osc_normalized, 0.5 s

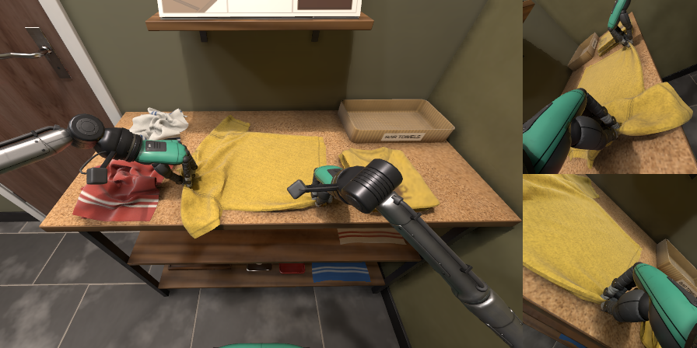R 465 -140 824, 4 -1 -100, 100 5 4, 0, tips 15 42 125, 23 53 126, 6 51 126, -12 47 121, -27 49 109. L 508 186 844, 6 -17 -98, -31 93 -18, 0, tips 13 -39 125, 22 -49 125, 2 -48 126, -13 -47 122, -28 -49 110. Base. Head 0 38. Camera 158 0 1255, 67 0 -74, 0 -100 0

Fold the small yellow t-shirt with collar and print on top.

[-0.004, -0.007, -0.010, 0.000, 0.000, 0.000, 1.00, 0.000, 0.000, 0.000, 0.000, 0.000, 0.000, 0.000, 0.000, 0.000, 0.000, 0.000, 0.000, 0.000, 0.000, 0.000, 0.005, 0.137, -0.087, -0.036, -0.015, -0.072, 1.00, 0.000, 0.000, 0.000, 0.000, 0.000, 0.000, 0.000, 0.000, 0.000, 0.000, 0.000, 0.000, 0.000, 0.000, 0.000, 0.000, 0.000, 0.000, 0.000, 0.000]
